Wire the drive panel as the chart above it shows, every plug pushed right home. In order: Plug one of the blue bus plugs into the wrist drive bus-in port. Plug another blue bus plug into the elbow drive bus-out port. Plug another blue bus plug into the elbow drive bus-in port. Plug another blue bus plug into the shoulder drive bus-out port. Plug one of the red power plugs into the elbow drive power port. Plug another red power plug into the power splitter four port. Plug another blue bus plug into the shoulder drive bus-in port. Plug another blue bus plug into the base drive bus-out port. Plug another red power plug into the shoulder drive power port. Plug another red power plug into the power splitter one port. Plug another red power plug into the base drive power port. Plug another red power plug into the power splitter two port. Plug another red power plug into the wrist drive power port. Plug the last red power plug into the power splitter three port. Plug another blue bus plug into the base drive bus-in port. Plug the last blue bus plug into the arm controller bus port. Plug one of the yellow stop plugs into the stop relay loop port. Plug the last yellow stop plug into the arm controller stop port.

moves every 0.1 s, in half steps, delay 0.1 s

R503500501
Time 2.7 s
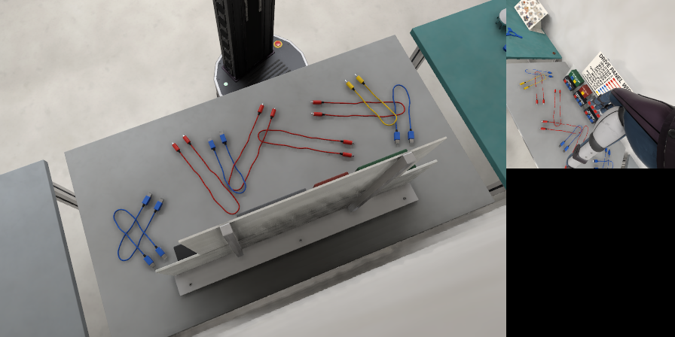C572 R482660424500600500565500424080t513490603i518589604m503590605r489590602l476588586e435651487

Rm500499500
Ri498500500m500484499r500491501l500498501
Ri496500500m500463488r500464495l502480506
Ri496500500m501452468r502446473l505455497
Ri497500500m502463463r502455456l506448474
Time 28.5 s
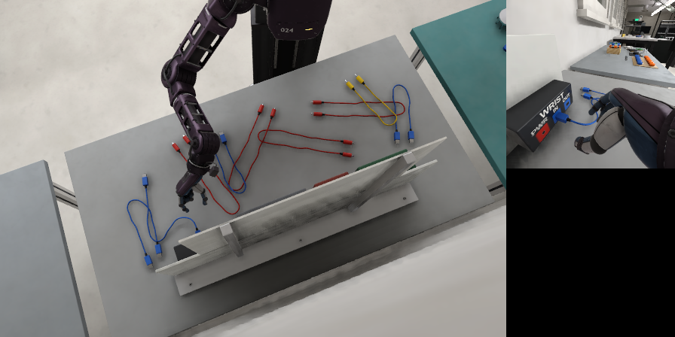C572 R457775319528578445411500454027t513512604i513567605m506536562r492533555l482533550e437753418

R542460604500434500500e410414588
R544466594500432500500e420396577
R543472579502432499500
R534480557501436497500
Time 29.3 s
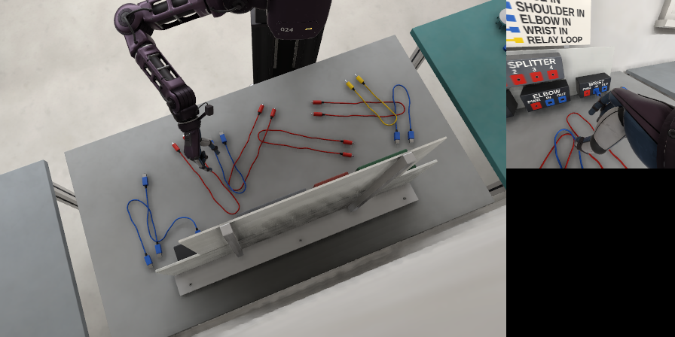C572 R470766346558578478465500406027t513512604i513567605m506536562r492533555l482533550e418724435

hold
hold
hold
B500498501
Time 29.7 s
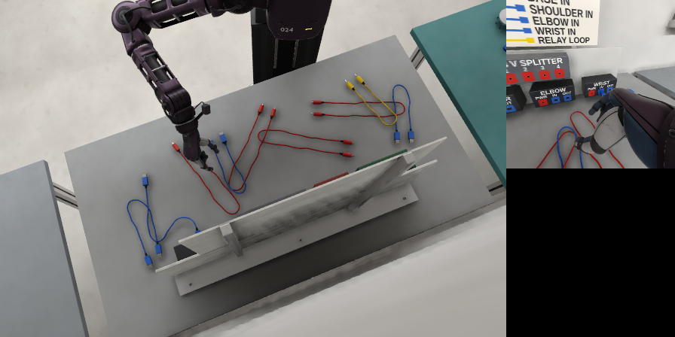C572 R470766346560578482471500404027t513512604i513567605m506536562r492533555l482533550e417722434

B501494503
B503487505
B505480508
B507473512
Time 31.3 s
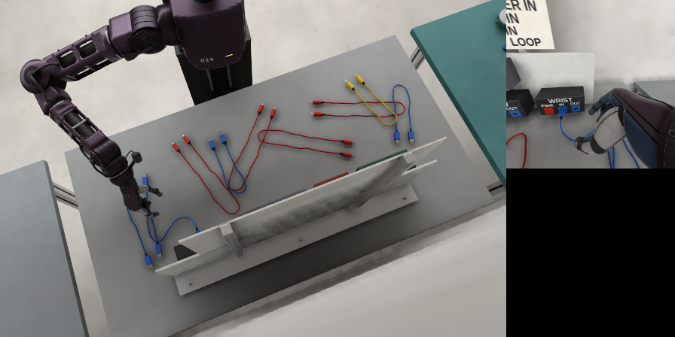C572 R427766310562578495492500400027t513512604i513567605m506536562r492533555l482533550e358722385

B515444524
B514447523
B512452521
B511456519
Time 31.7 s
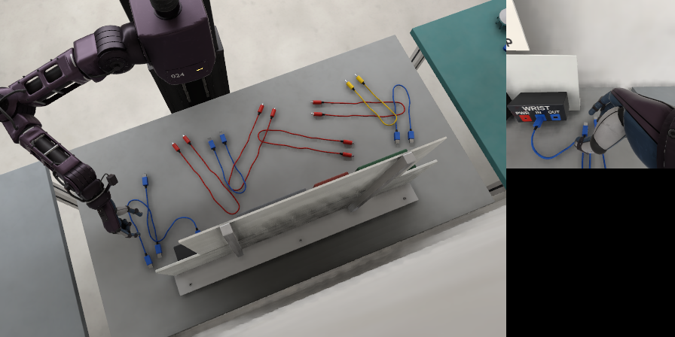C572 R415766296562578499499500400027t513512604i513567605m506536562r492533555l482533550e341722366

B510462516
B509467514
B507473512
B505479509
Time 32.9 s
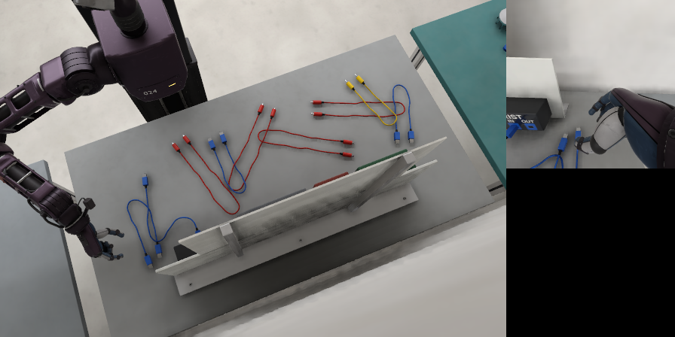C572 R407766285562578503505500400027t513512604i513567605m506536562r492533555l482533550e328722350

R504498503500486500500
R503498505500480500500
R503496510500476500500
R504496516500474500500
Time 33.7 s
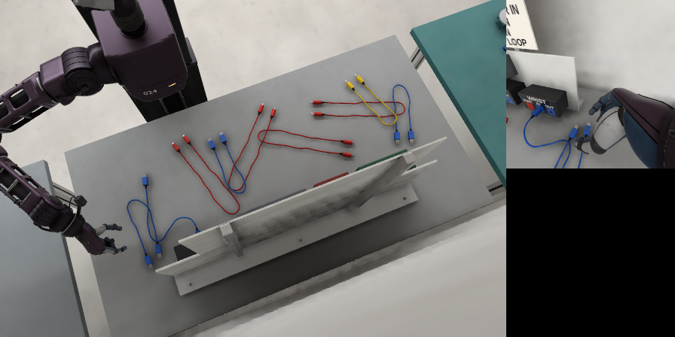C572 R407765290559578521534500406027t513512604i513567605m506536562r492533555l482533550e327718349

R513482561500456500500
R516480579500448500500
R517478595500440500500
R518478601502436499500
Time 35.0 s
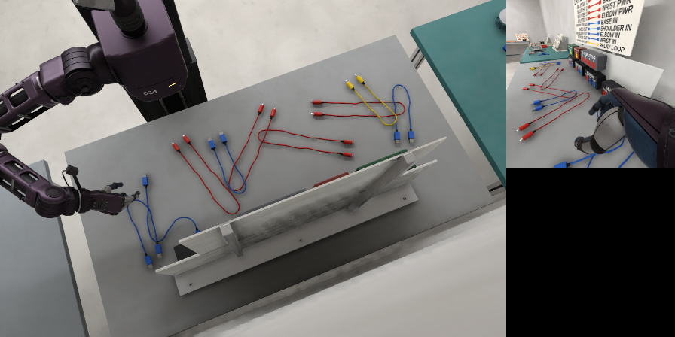C572 R412759323529578555589499454027t513512604i513567605m506536562r492533555l482533550e327718350

R493516513501496502500
R480534526501494502500
R469550540500492500500
R464560548500492500500
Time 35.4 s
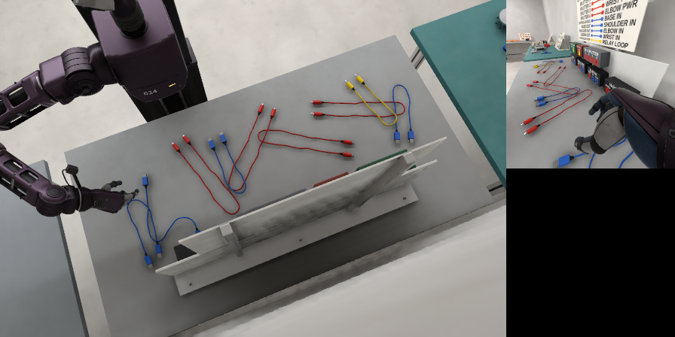C572 R408764327527578557590500457027t513512604i513567605m506536562r492533555l482533550e326713351

R460566549500490500500
R460564549501488502500
R467554541501488502500
R475540531500488500500
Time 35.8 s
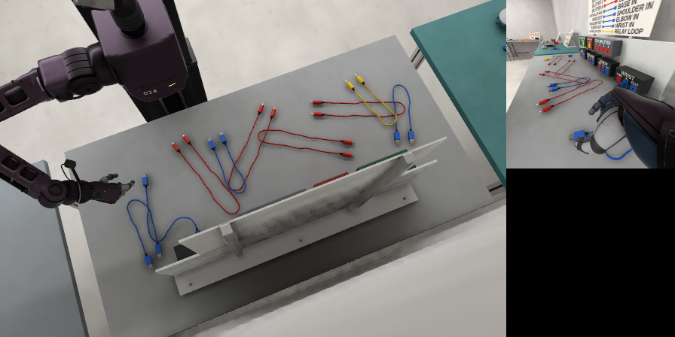C572 R400777336523578559593500464027t513512604i513567605m506536562r492533555l482533550e325708352

R487524518500492500500
hold
hold
hold
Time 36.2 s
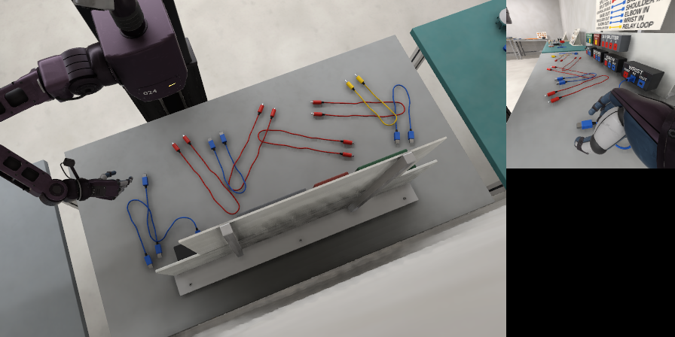C572 R398780339521578560594500467027t513512604i513567605m506536562r492533555l482533550e325709352

hold
hold
R502500499
R504500498
R504500498
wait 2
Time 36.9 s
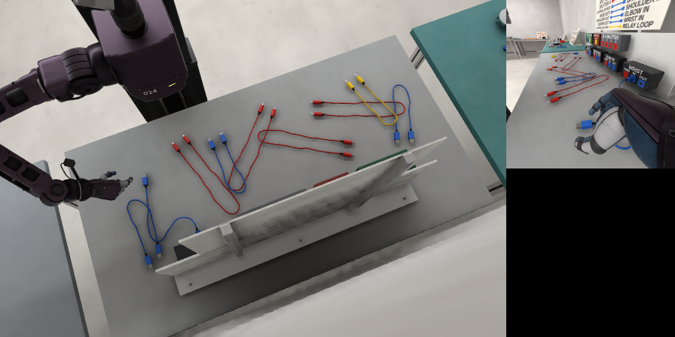C572 R398780338521578560594500467027t513512604i513567605m506536562r492533555l482533550e325709352

R502498499
R502490499e500490500
R502478499e500478500
R503466501e500466500
R503456501e500456500
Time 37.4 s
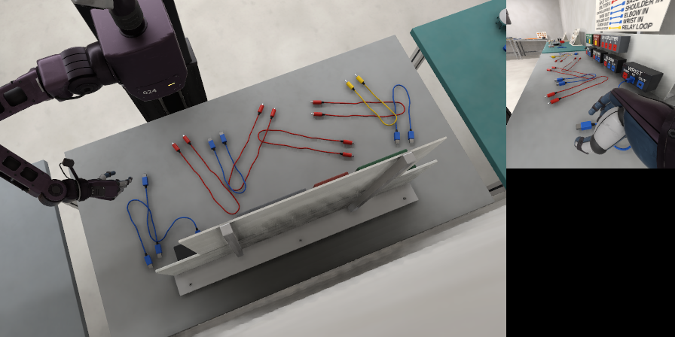C572 R398778338521577560594500467027t513512604i513567605m506536562r492533555l482533550e325707352

R503446501e500446500
R503442501e500440500
R503444501e500442500
R501450502e500450500
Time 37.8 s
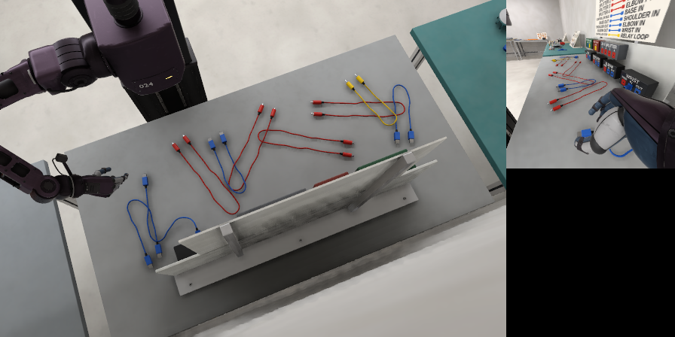C572 R398766338521578559594500467027t513512604i513567605m506536562r492533555l482533550e325694352

R503450501e501450502
R503450501e500452500
R503450501e500452500
R503456501e500456500
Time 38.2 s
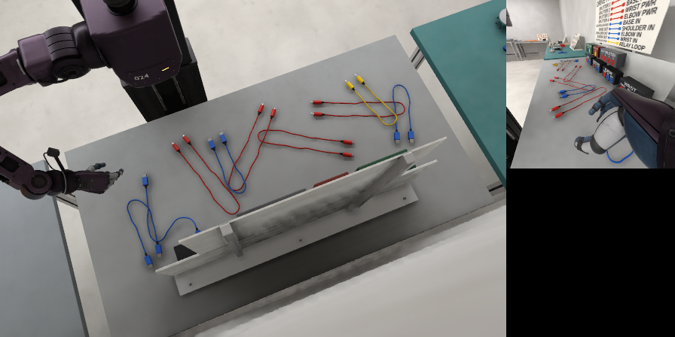C572 R398756338521578560594500467027t513512604i513567605m506536562r492533555l482533550e325685352

R503466501e502466499
R503466501e500466500
R502458499e500458500
R502456499e500456500
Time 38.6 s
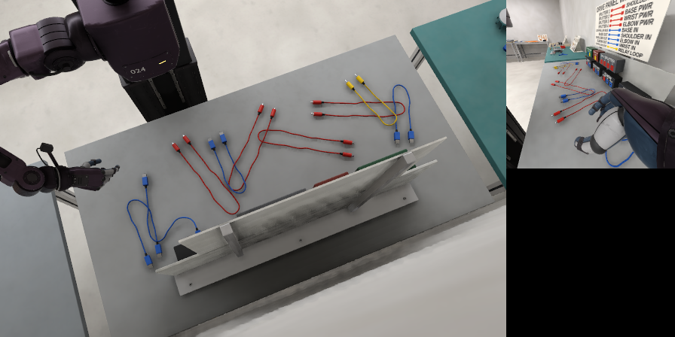C572 R398749338521578560594500467027t513512604i513567605m506536562r492533555l482533550e325677352

R503460501e500460500
R503462501e500462500
R503462501e500462500
R503462501e500462500
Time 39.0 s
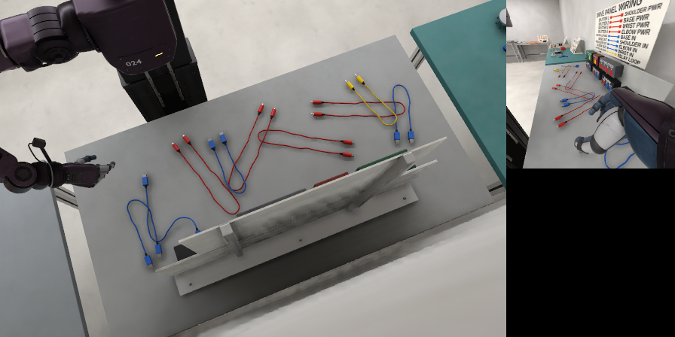C572 R398741338521578560594500467027t513512604i513567605m506536562r492533555l482533550e325671352

R503462501e500462500
R503462501e502462499
R503464501e500464500
R503470501e501470502
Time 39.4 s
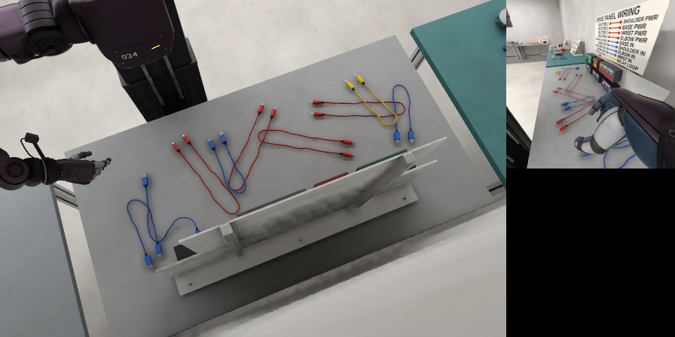C572 R398733338521578560594500467027t513512604i513567605m506536562r492533555l482533550e325662352

R503478501
R503490501
hold
hold
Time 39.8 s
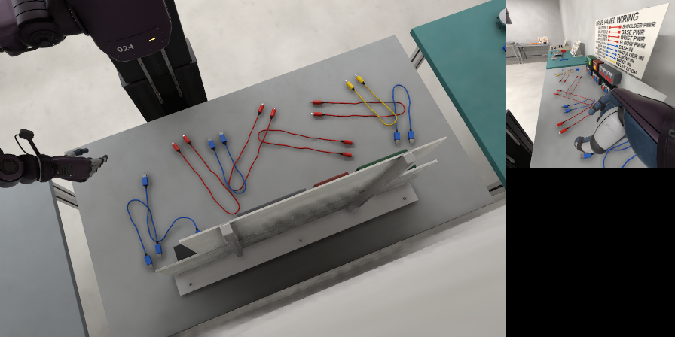C572 R398730338521578560594500467027t513512604i513567605m506536562r492533555l482533550e325659352

hold
B500500502
B502499510
B506498526
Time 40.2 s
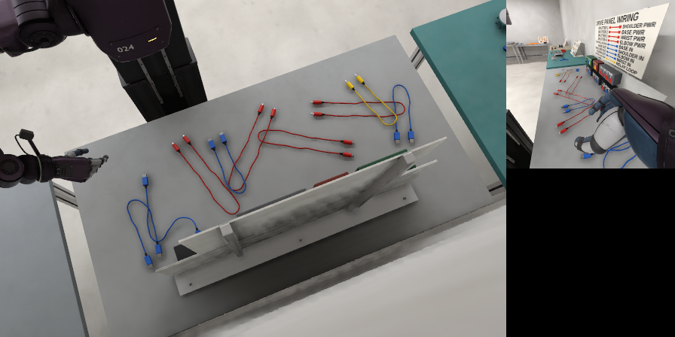C572 R399730338521578560594500467027t513512604i513567605m506536562r492533555l482533550e325659352

B509497542
B512496556
B514495563
B514495566
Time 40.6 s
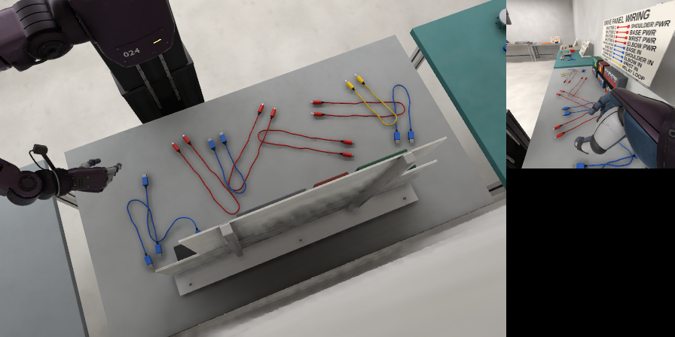C572 R410730331512578562598500480027t513512604i513567605m506536562r492533555l482533550e333659337

B513495564
B512496557
B510497545
B507498530
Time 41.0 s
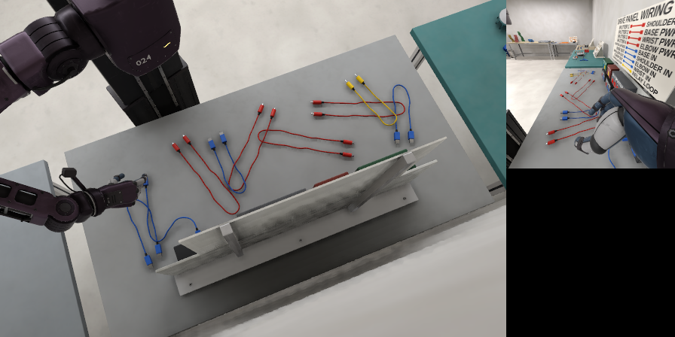C572 R427730322500577563600500500027t513512604i513567605m506536562r492533555l482533550e353659311

B503499513
hold
hold
hold
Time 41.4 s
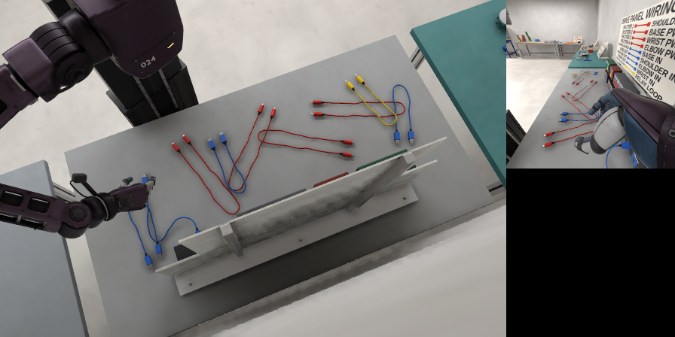C572 R429729322499578563600500502027t513512604i513567605m506536562r492533555l482533550e356659309

hold
hold
R494526505500496500500
R480556514500492500500
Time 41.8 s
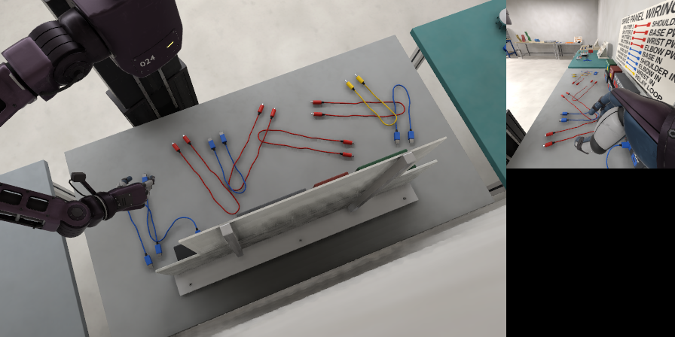C572 R429730322498578563600500502027t513512604i513567605m506536562r492533555l482533550e356659309

R466586522500490500500
R461604524498492501500
R457616526498492501500
R458620528498492501500
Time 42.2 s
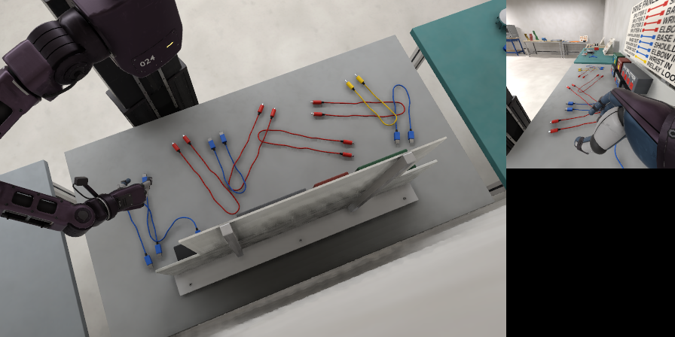C572 R421751326495578563600500509027t513512604i513567605m506536562r492533555l482533550e355674313

R460620527500494500500
R463620528498494501500
R466618526498494501500
R472610523498494501500
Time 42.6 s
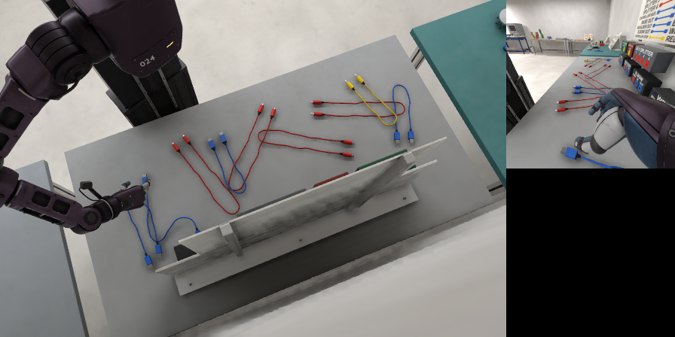C572 R414772331492577563599500513027t513512604i513567605m506536562r492533555l482533550e356688318

R482592518
R492568511
R498538505
hold
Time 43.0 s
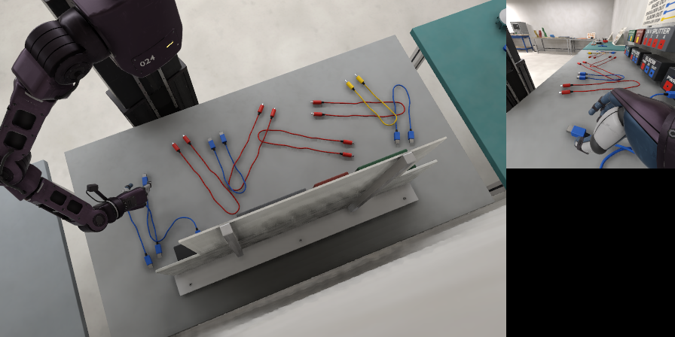C572 R410789334491577563599500514027t513512604i513567605m506536562r492533555l482533550e362704326

hold
hold
R504476500498498501500t500506500i500494500
R505452497493496499500t500512500i500488500
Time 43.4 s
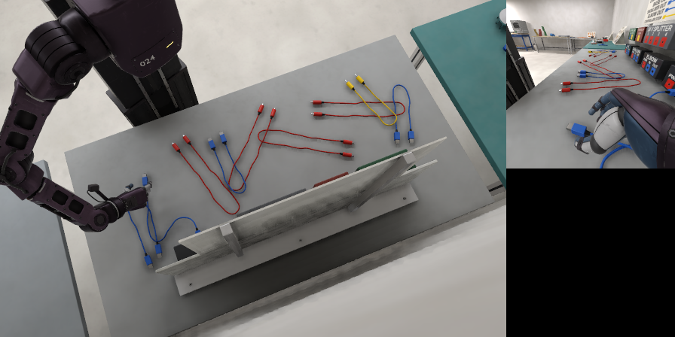C572 R410788334491578562599500515026t513512604i513566605m506536562r492533555l482533550e361702325

R510442488473492496500i500488500e467430470
R516446483455486491500t500504500i501496499
R519460479442480487500t501514497i502486496m500500498r500501498l500500498
R522474477435478483500t500502500i500499500m499500500r500500501l501500500
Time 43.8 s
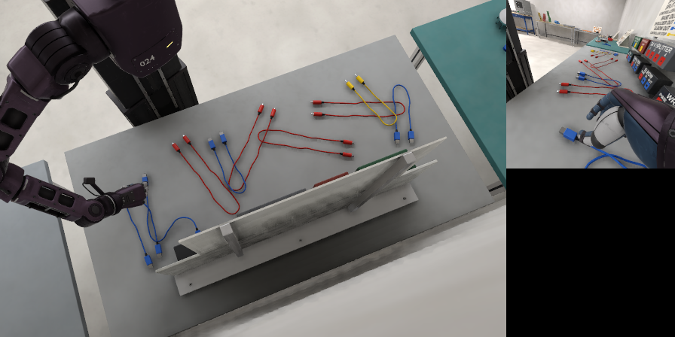C572 R412778330490592538597501524009t513523604i513554604m506536562r492534555l482533550e355688320

R520486481436480481500t499500500r500500501
R514492488445482481500t501509497i501491497m500500499r500500499l501500500
R507498496461486484500t500497501i500502501m500500501r500501500l500500501
R504500500474490489500t501508498i501493498m500500499r500500499l500500499
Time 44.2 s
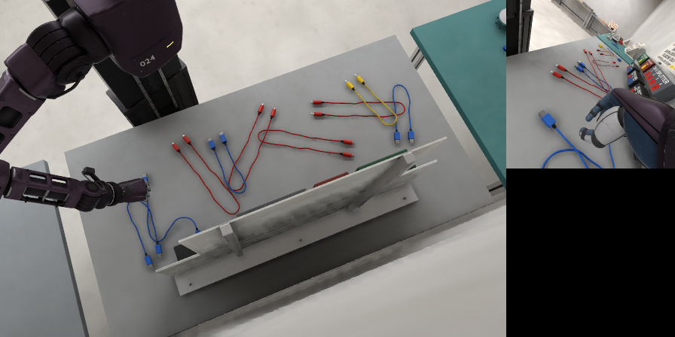C572 R415777326499600501594501535000t513531602i514547603m505536561r492534555l483533549e353682318

R503500501486496494500t499494502i499508502m500500501r500500501l500500501
Ri499505501
hold
hold
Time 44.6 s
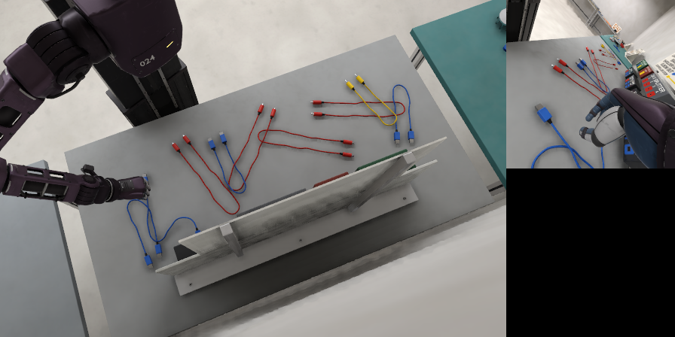C572 R415777326502600495593500537006t513526604i513553605m505536562r492534555l482533550e352681319

B500500499
B502504491
B505509475
R506498504 B508515458
B510520445
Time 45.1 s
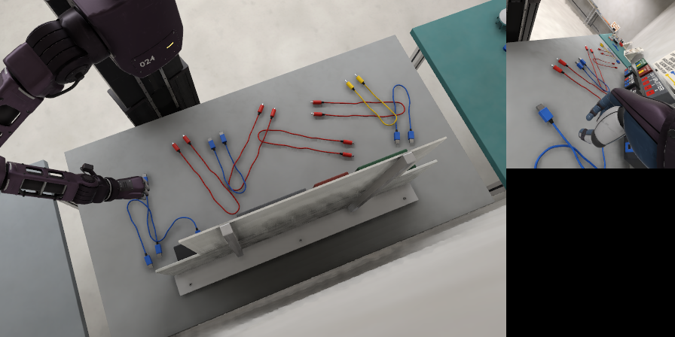C572 R414777327502600495595500532008t512525604i513554605m505536562r492534556l482533550e351682325

B512524437
B513525434
B513524435
B511520444
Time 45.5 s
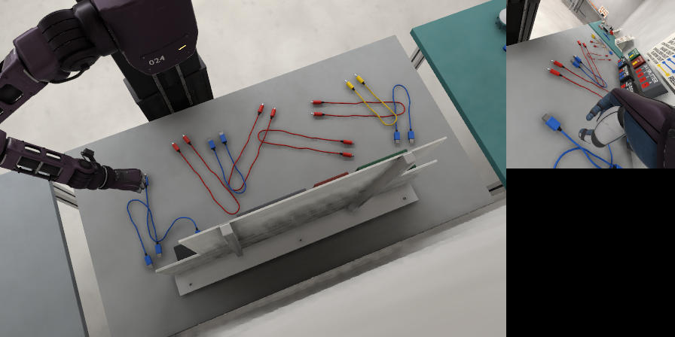C572 R411777334500600495599500514008t512525604i513554605m505536562r492534556l482533550e348682344

B509516456
B506510472
B502504488
hold
